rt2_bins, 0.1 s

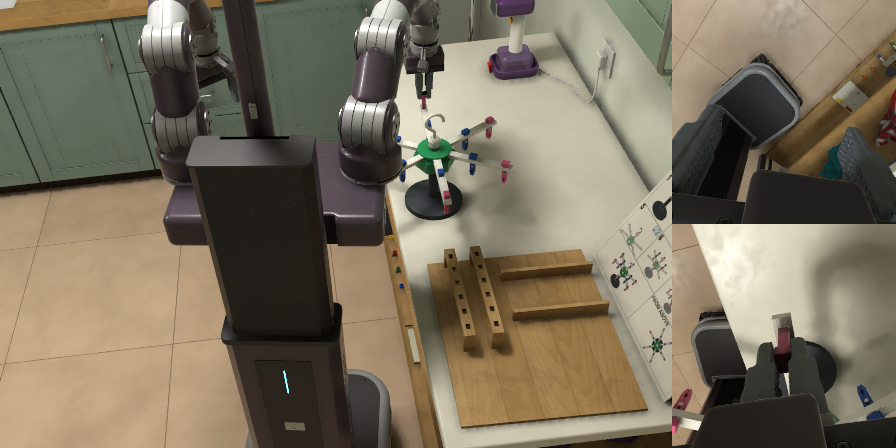R 531 -297 218, 0 1 -100, 14 -99 -1, 13. L 412 219 273, 0 0 -100, 64 -77 0, 94. Base. Camera -1192 -292 1363, 73 11 -68, 8 -99 -7

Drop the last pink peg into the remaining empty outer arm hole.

0 128 128 121 128 128 128 255 128 128 128 128 128 128 0 128 128 128
